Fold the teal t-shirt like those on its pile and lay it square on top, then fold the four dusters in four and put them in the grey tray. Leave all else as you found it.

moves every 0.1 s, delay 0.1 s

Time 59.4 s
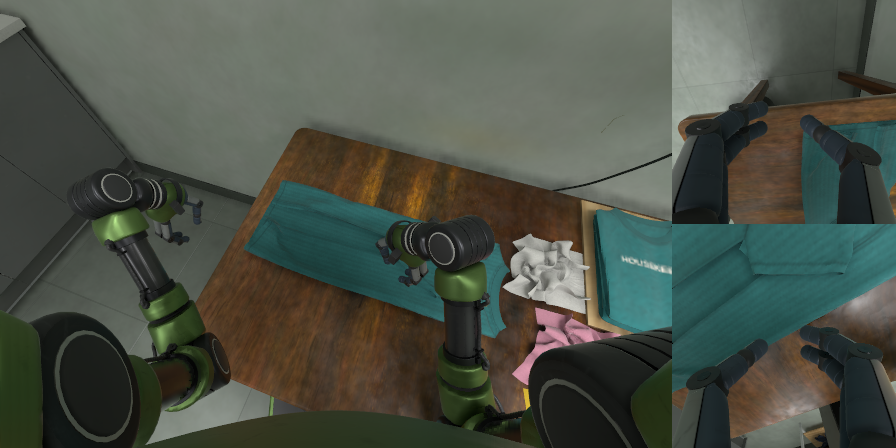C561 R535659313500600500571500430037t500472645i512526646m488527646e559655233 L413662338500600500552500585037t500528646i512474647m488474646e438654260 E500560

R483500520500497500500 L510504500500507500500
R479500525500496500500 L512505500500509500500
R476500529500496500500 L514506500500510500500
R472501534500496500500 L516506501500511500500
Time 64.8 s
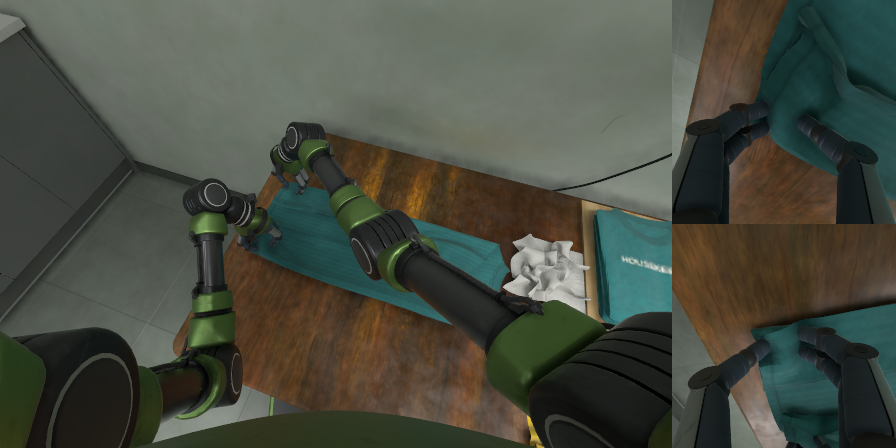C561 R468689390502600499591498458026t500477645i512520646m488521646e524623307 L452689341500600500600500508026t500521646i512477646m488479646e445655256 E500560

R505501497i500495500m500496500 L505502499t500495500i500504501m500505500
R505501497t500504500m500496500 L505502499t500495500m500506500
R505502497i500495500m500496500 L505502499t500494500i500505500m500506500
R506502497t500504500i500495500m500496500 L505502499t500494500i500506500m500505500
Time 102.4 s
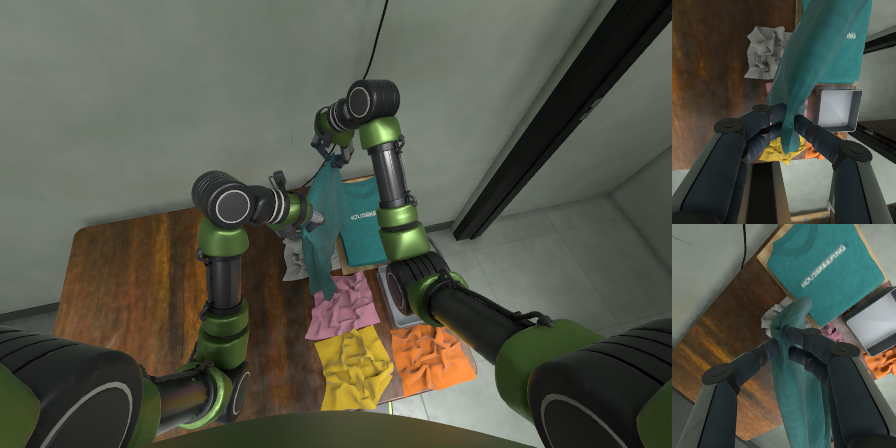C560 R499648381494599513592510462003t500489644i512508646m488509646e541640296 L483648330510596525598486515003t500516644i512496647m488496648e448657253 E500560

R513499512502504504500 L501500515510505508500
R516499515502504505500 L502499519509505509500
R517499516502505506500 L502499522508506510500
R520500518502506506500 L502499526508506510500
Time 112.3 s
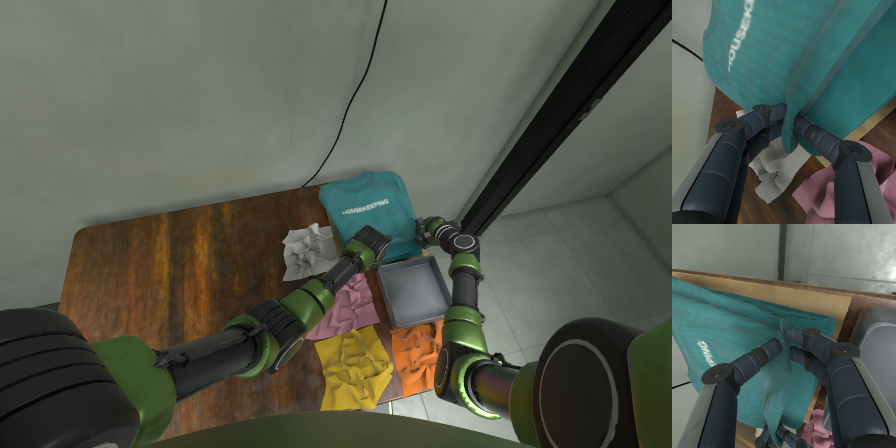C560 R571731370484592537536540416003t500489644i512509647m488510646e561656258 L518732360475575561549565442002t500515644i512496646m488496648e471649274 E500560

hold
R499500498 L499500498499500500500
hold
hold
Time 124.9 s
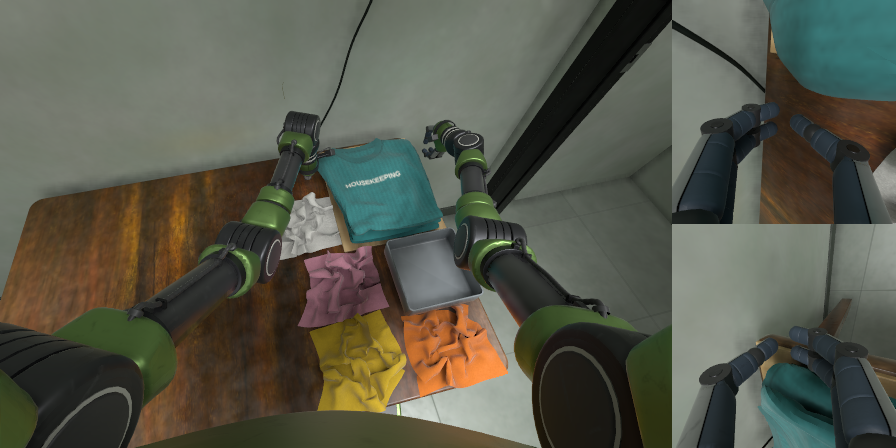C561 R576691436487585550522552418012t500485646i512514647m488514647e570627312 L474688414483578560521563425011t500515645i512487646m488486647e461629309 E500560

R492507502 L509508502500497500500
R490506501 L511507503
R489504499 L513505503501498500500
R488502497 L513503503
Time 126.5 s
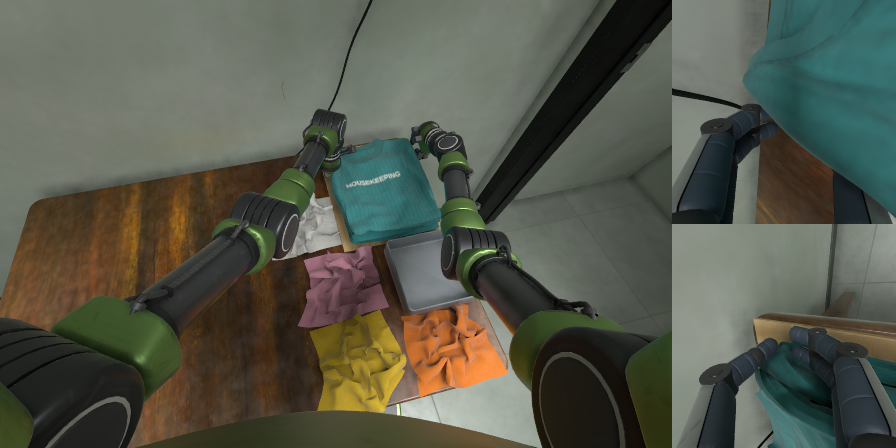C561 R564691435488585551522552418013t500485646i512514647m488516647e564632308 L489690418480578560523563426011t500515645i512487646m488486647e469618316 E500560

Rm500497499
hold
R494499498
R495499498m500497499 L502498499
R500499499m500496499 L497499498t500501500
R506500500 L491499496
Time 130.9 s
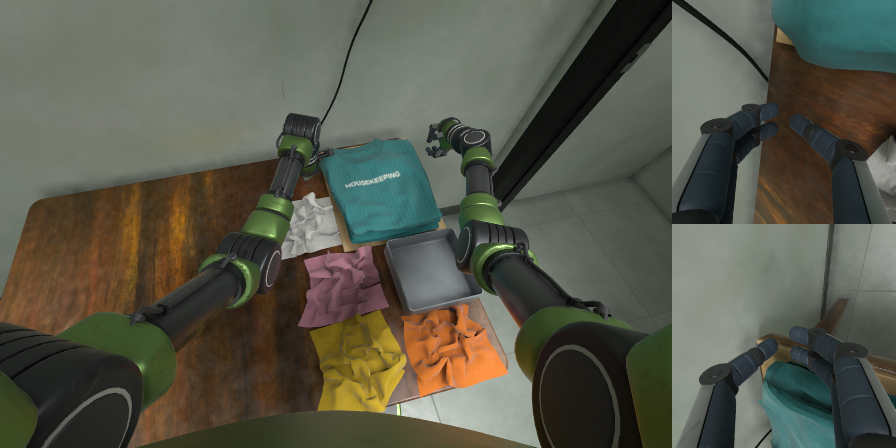C561 R578690435486586549523551417012t500485646i512514647m488513646e571628311 L473687412479576562524565428011t500515646i512487646m488486647e460632305 E500560

R490510503 L515510507502503500500
R487507501 L517508505502503501500
R483504500 L519506505502502501500
R481503498 L521504505503502501500
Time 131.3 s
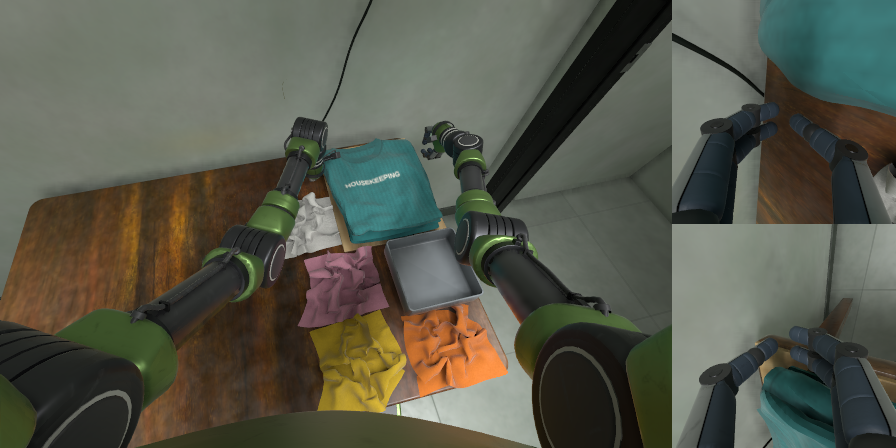C561 R574693436486585551522552418012t500485646i512514647m488513646e570626313 L479690414481574564521567429011t500515646i512487646m488486647e463630307 E500560

R479501497 L521503504503501500500
R480499496 L520502503503501500500
R481496495 L519500503
R484493495 L519499502502501500500
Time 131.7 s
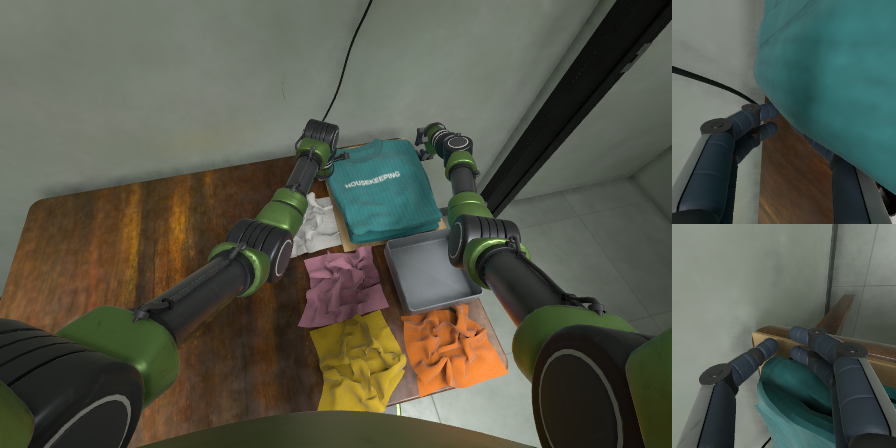C561 R568694436486585551522552418012t500485646i512514647m488513646e567628312 L485691416481572566520569431011t500515646i512487646m488486647e466628309 E500560

R485492494 L518499502502501500500
R485490495 L518498502
R484491495 L517498502502501500500
R482492495 L518497502t500501500
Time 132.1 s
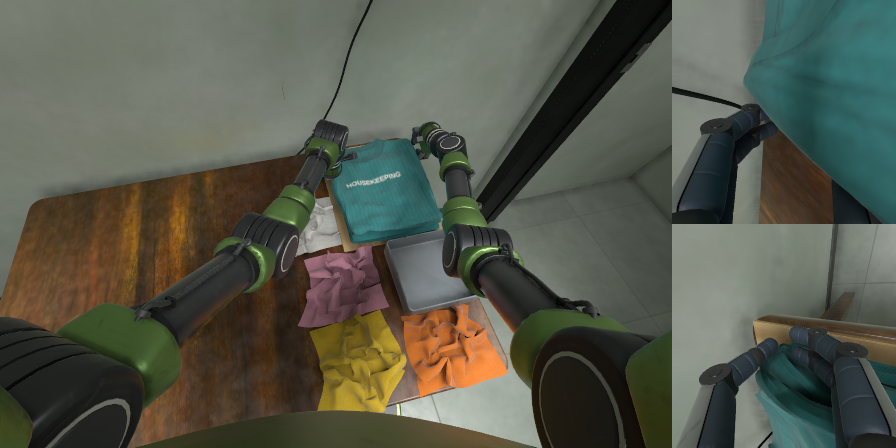C561 R565691435488585551523553418012t500485646i512514647m488515647e565631309 L490691417480571567519570431011t500514646i512486647m488486647e469625310 E500560

R477494495m500499500 L522496503502502500500
R473497494 L525495503
R468499493m500497499 L529494504t500503500
R465502492 L531494503t500504501
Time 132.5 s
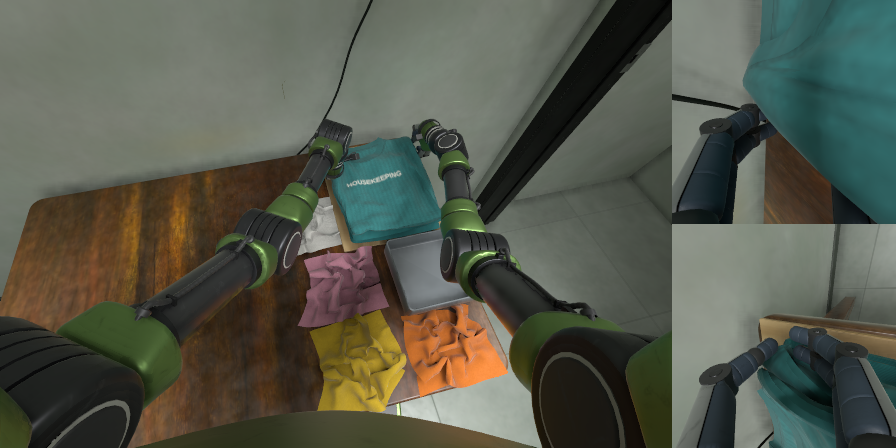C561 R565688435491585553524553419013t500485646i512514647m488517648e564633307 L491690418480571568516571431008t500511644i512486647m488486647e470623312 E500560

R499499499500500500500m500496498 L499500499500500500500i500501500
Rm500495498 Lt500506502
Li500501500
Lt500501501
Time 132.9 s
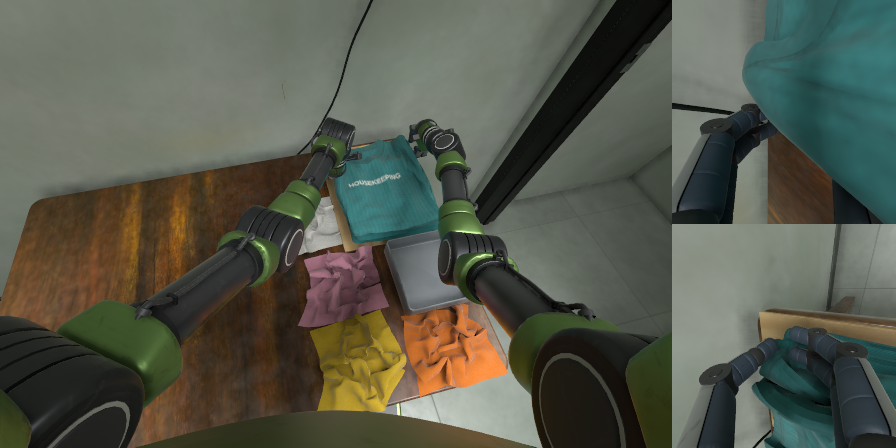C561 R564689435490585552525553419011t500485646i512514647m488511645e564633307 L492691418481571568514570430013t500517646i512486647m488486647e471623312 E500560

Rm500501501 Lt500498500
Rm500502501
hold
Rm500503501
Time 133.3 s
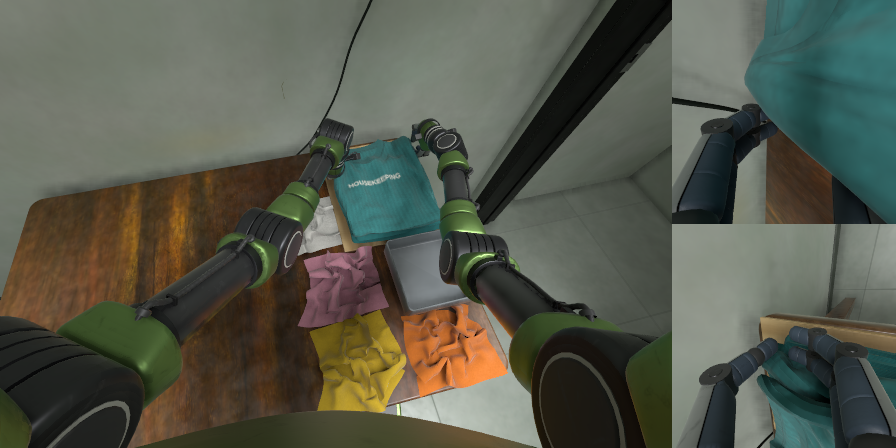C561 R565688435490585552524553419011t500485646i512514647m488511646e564633307 L491691417480571568515571431012t500515646i512487647m488486647e470624311 E500560

hold
Rm500504501
hold
Rm500504502
R503499499m500505502 L495499498
R508499500 L490499497
R515499501 L481498494
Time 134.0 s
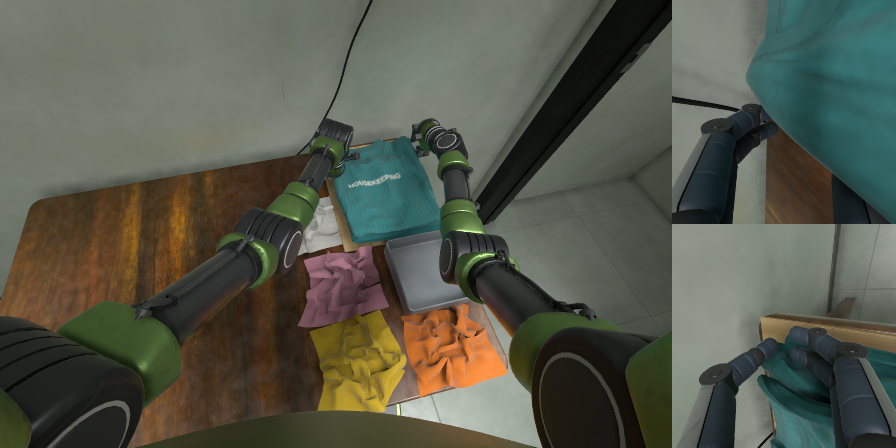C561 R565688435490585552524553419011t500485646i512514647m488512646e564633307 L491691417480571568516571431011t500515646i512487647m488486647e470624311 E500560

R520499502m500505502 L474498492
R522497502m500500499 L469497491
R521497500m500498499 L468497490
R518494498 L470495489
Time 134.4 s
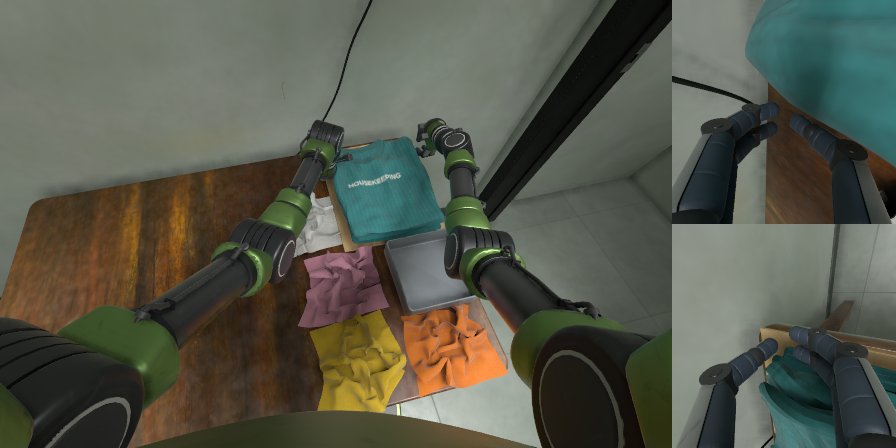C561 R571689436490585552524553419013t500485646i512514647m488516647e567630309 L483690415480571568516571431011t500515646i512487647m488486647e465630306 E500560

R515493495499499500500 L473493488500499500500
R512488493498498500500 L476489487500497500500
R512484490497498500500 L478484486500495499500
R511479488496497500500 L482478483499493499500
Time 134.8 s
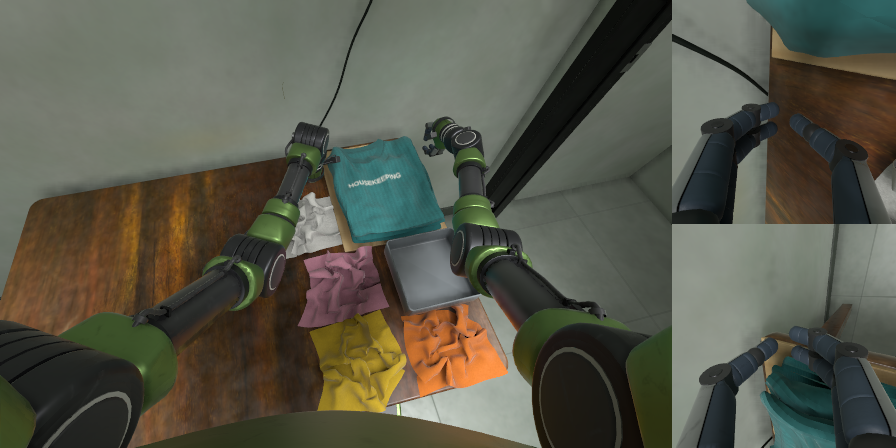C561 R576687435490585551525552418012t500485646i512514647m488514647e569631308 L475688412479571567517570431011t500515646i512487647m488486647e461635302 E500560

R510474485495496501500 L484473481499491498500
R509470484494496501500 L487469479499489498500
R508469483494496501500 L490467479499488498500
R506471483494496501500 L493469481499488498500
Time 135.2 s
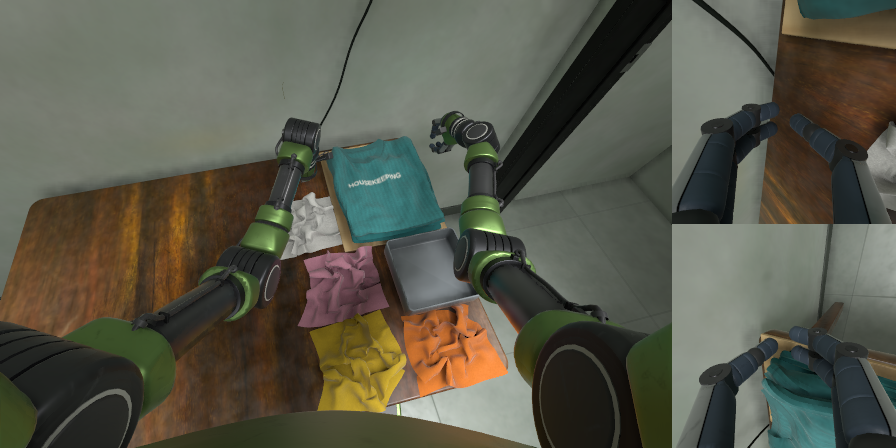C561 R579680432488587547528549417012t500485646i512514647m488514647e571632306 L470681407475572565523570432011t500515646i512487647m488486647e459638299 E500560

R504475485495496501500 L496473485499490498500
R503482489 L497481489500493499500
L498490494500496499500
hold
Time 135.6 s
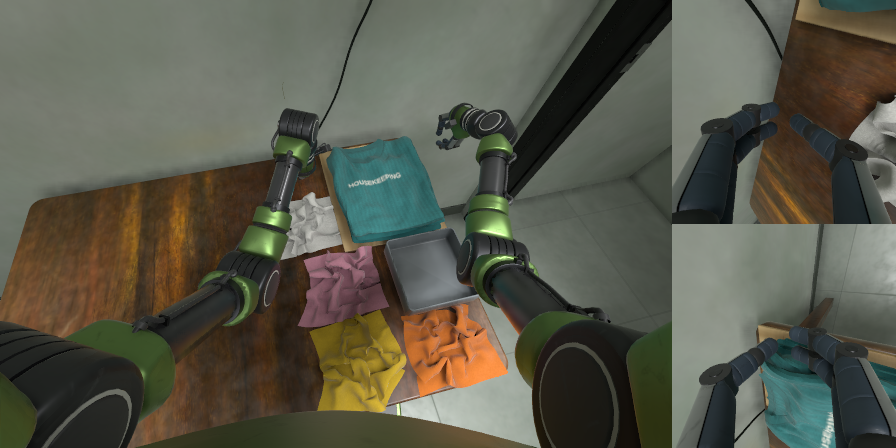C561 R581672427485590542531544416012t500485646i512514647m488514647e572633305 L469672402470573561533568435011t500515646i512487647m488486647e459639297 E500560

hold
L499499499
hold
R499498499 L500498498
R499493499e500492503 L500494499e501493502
R499485499e500484503 L500486499e501485502
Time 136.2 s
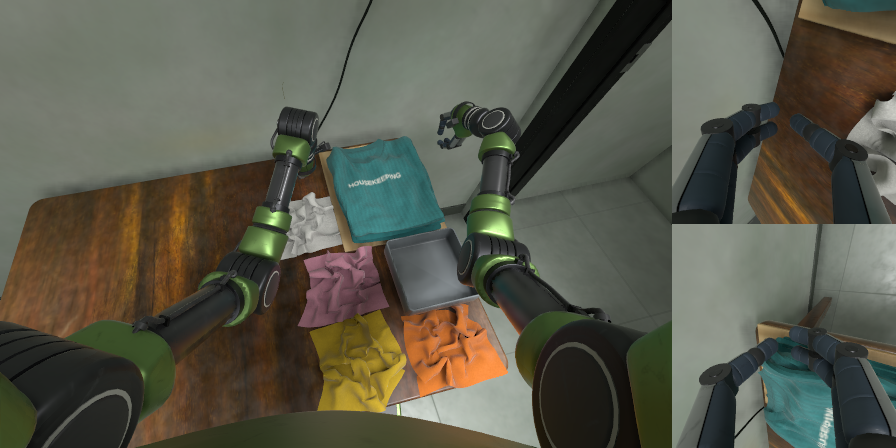C561 R581671426485590541531544416012t500485646i512514647m488514647e572633305 L468671401469573561534568435011t500515646i512487647m488486647e459639297 E500560

R499475499e500475503 L499476499e501476502
R499467499e500470503 L499468499e501471503
R499464499e500468503 L499464498e501469503
R499465499e500468503 L499465499e501468503
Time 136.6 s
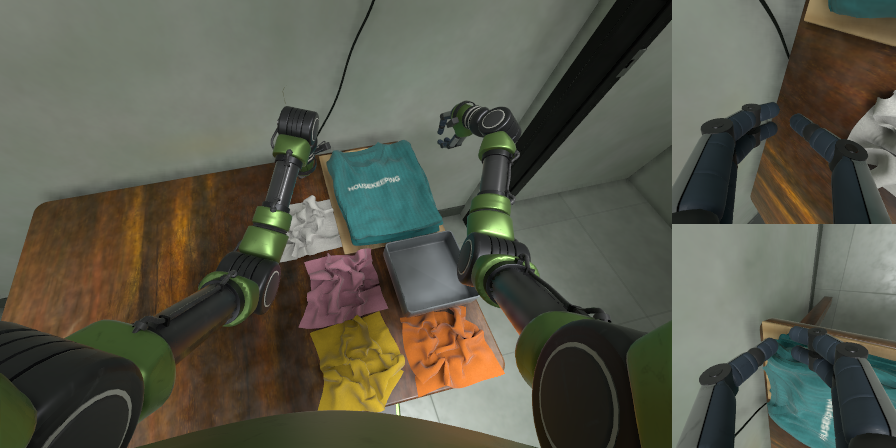C560 R581671423485590541530544415012t500485646i512514647m488514647e571633301 L468671398469573561533568435011t500515646i512487647m488486647e457639294 E500560

R499467499e500468503 L499467499e501468503
R499469499e500468503 L499470499e500469502
R499469499e500468503 L499470499e500469502
R499470499e500468502 L499471499e500469502
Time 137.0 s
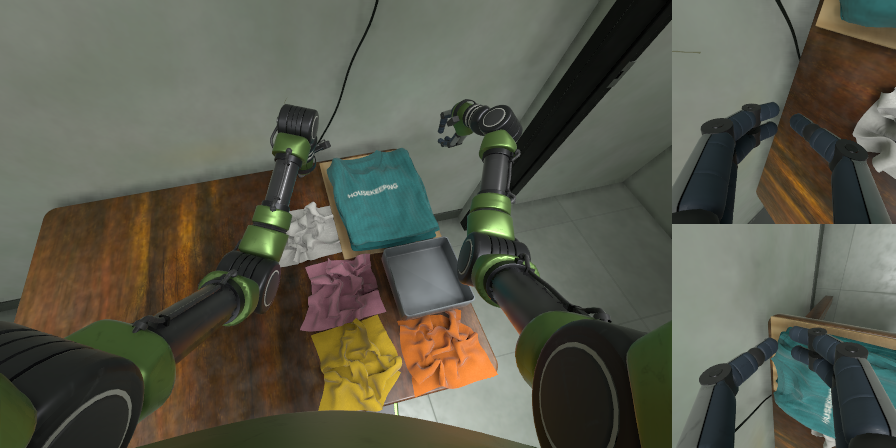C560 R582669426485590541530544415012t500485646i512514647m488514647e571632304 L469669402470573561533568435011t500515646i512487647m488486647e457638298 E500560

R499475498e500468502 L499475499e500470501
R499483498e500476502 L499483499e500477501
hold
hold
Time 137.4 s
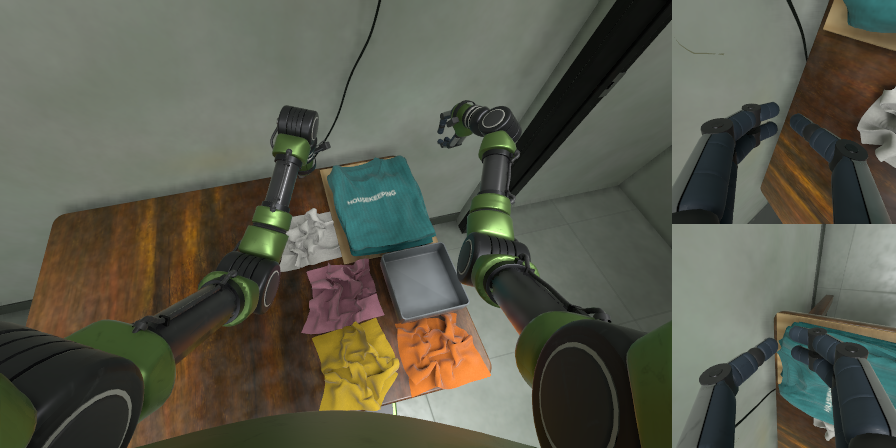C559 R585667430485590541530544415012t500485646i512514647m488514647e574629308 L472667406470573561533568435011t500515646i512487647m488486647e460635302 E500560

L500499499
hold
hold
hold
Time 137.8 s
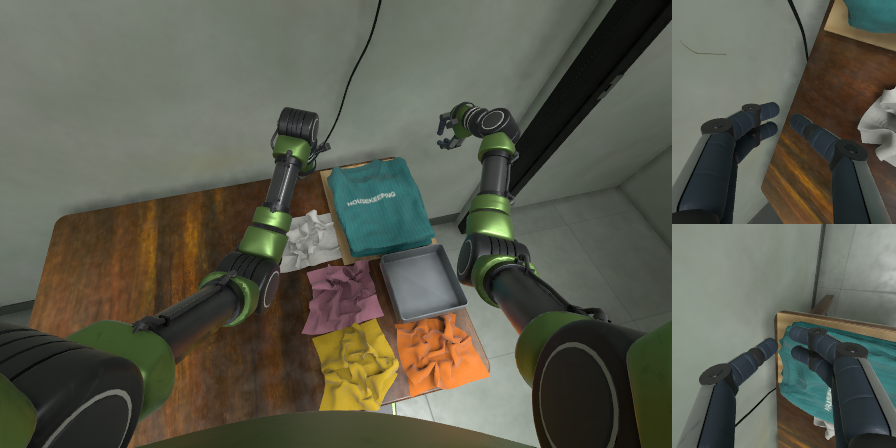C561 R582673423485590541530544415012t500485646i512514647m488514647e572635301 L469673399470573561533568435011t500515646i512487647m488486647e458641295 E500560

B498500501
B491498505
B478495513
B463492522
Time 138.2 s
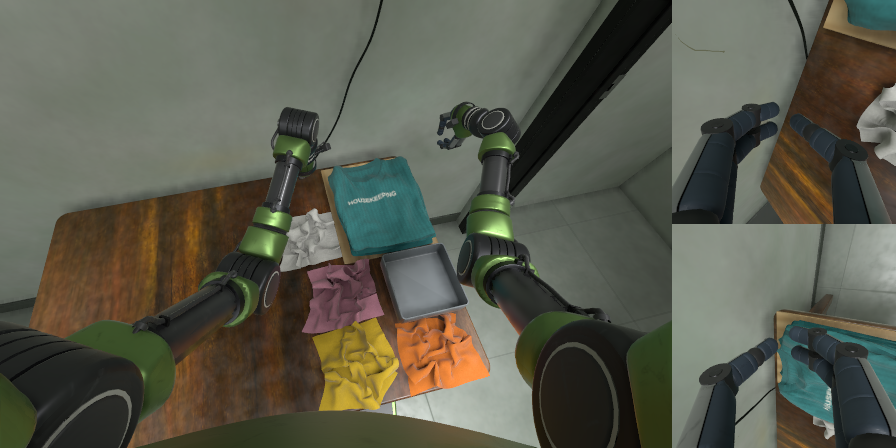C561 R581674421485590541531543415012t500485646i512514647m488514647e572635298 L468674396469573560534568435011t500515646i512487647m488486647e458641291 E500560

B450490529
B442488533
L499497496 B438487536
B438486536
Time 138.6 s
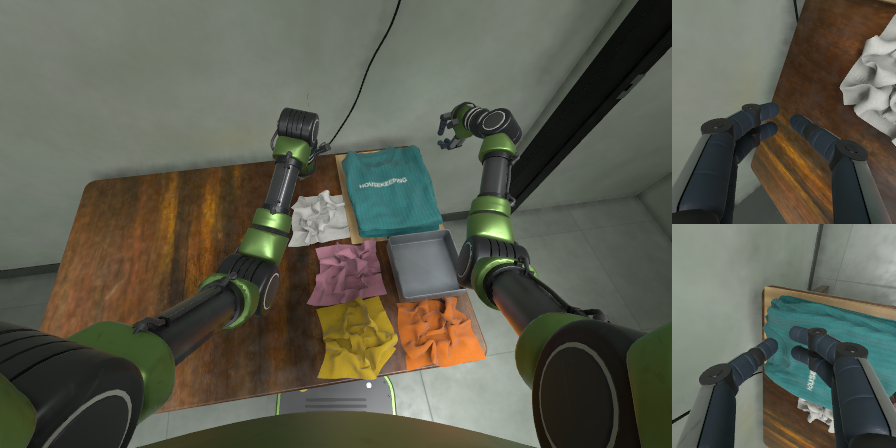C561 R581675420484590541532544416012t500485646i512514647m488514647e574638298 L468676393468573561535568436011t500515646i512487647m488486647e460644289 E500560

R500502503 B441487535
B448489531
B458491525
B471494517
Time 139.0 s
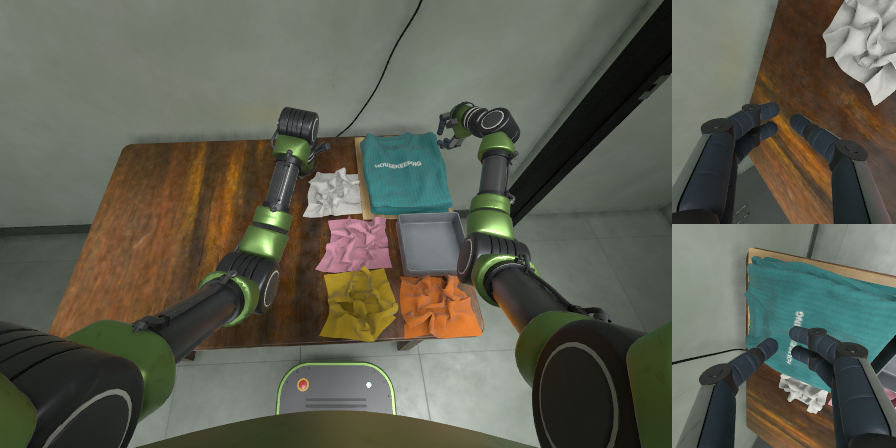C560 R579671422484590541532544416012t500485646i512514647m488514647e571632301 L466671395468573561534568436011t500515646i512487647m488486647e457638292 E500560

B485497509
hold
hold
hold
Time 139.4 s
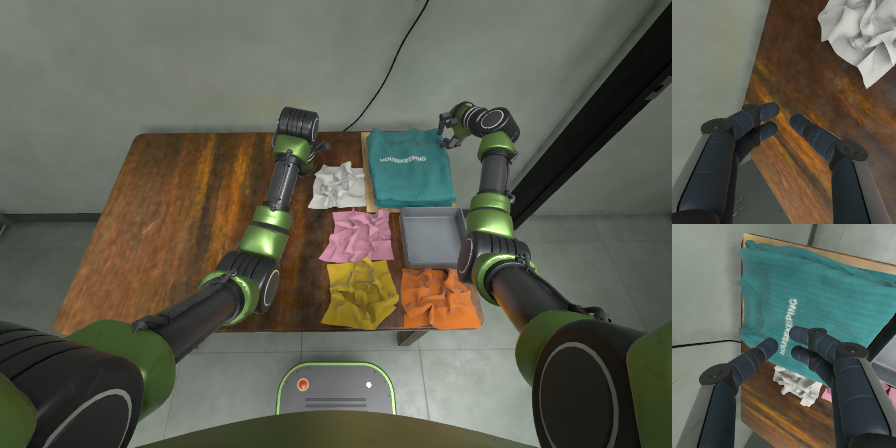C560 R583670429485590541530544415012t500485646i512514647m488514647e572631308 L470670405470573561533568435011t500515646i512487647m488486647e459637301 E500560

hold
hold
hold
hold
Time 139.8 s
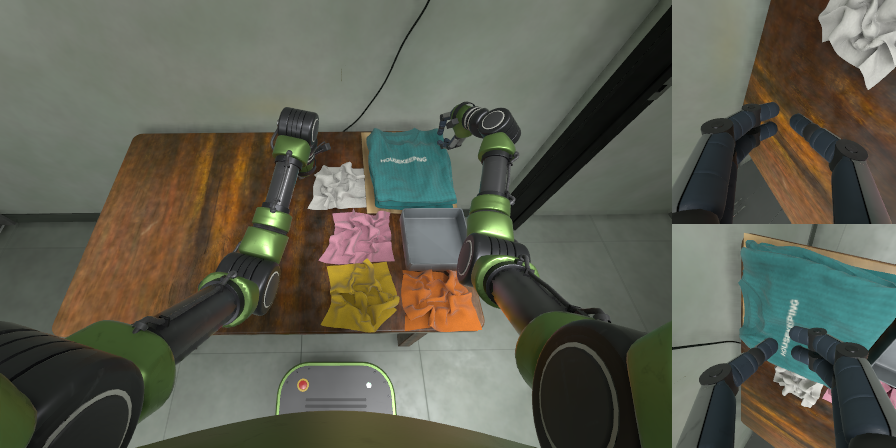C561 R582673423485590541529544415012t500485646i512514647m488514647e571634301 L469673399470573561533568435011t500515646i512487647m488486647e457640295 E500560

hold
hold
hold
hold
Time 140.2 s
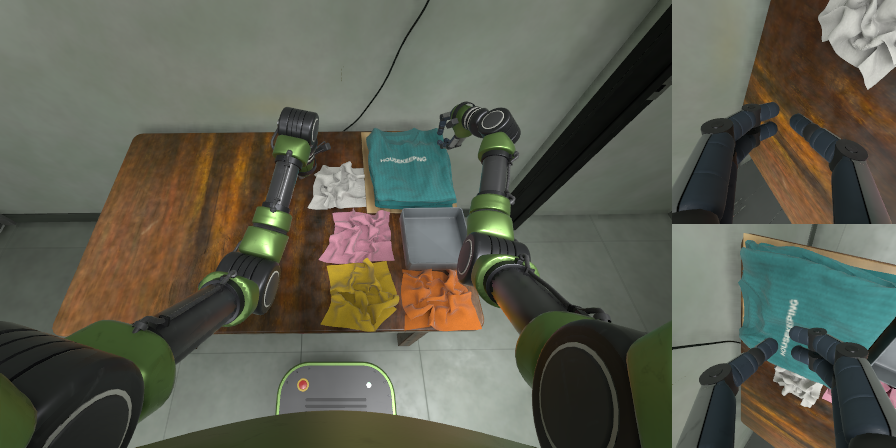C561 R581673426485590541531544416012t500485646i512514647m488514647e572634304 L468673401469573561534568435011t500515646i512487647m488486647e458640296 E500560

hold
R497499495t500494500i500506500m500505500 L501500496501498499500t500505500i500495500m500495500
R495500492499499500500t500491500i500509500m500509500 L502503494502495498500t500509500i500490500m500491500
R492502487498499499500m500508500 L504506491503491497500i500491500
